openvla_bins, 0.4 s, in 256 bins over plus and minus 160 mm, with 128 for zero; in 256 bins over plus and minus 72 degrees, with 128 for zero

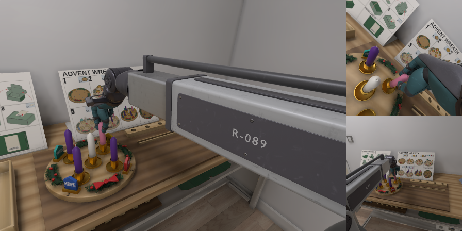R -251 42 688, -10 89 44, -69 -38 62, 14, tips 16 33 121, 24 62 123, 5 61 123, -8 29 64, -17 31 57. Base. Camera 493, 10 -90 -43

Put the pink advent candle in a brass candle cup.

128 128 128 128 128 128 46 127 120 130 129 130 129 128 134 129 129 128 129 127 128 127 128 128 128
